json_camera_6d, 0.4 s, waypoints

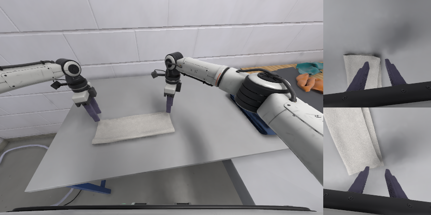R 46 -2 619, -2 73 68, 25 -66 71, 50. L -345 42 580, 3 74 67, -30 -63 72, 50. Base. Head 0 48. Camera 1326, 0 -67 -74
{"right": {"position": [0.046, -0.002, 0.619], "rotation": [-0.969, -0.185, 0.166, 0.248, -0.657, 0.712], "gripper": 0.050}, "left": {"position": [-0.345, 0.042, 0.580], "rotation": [-0.955, 0.217, -0.202, -0.295, -0.632, 0.716], "gripper": 0.050}, "base": [0.000, 0.000, 0.000], "head": [-0.001, 0.839]}

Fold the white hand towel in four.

{"right": {"position": [0.088, -0.016, 0.583], "rotation": [-0.997, 0.037, -0.062, -0.070, -0.722, 0.688], "gripper": 0.050}, "left": {"position": [-0.346, 0.047, 0.557], "rotation": [-0.816, 0.428, -0.389, -0.577, -0.550, 0.604], "gripper": 0.050}, "base": [0.000, 0.000, 0.000], "head": [0.001, 0.838]}
